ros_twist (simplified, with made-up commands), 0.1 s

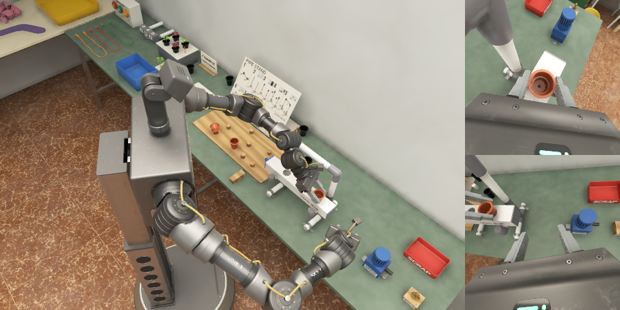R 673 -222 1016, 48 53 -70, 74 -67 0, 60. L 642 -18 968, 53 -43 -73, -64 -77 -1, 48. Base. Camera 149 -856 2294, 10 64 -76, 99 -15 0

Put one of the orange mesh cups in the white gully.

right_twist: {linear: {x: 0.000, y: 0.000, z: 0.000}, angular: {x: 0.00, y: 0.00, z: 0.00}}
right_gripper: {position: 0.060}
left_twist: {linear: {x: 0.000, y: 0.000, z: 0.000}, angular: {x: 0.00, y: 0.00, z: 0.00}}
left_gripper: {position: 0.066}
cmd_vel: {linear: {x: 0.000, y: 0.000}, angular: {z: 0.00}}
